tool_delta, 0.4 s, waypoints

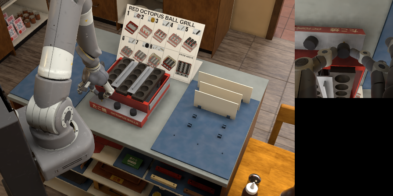R -220 1208 1201, 7 99 12, -88 0 48, 23, tips 0 -25 175, 30 95 176, 0 22 177, -30 94 176. Base. Camera 2146, -1 72 70, 100 1 0

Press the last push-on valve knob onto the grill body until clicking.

R501500504500500500485t500529488m500458478r500500500 B500500500
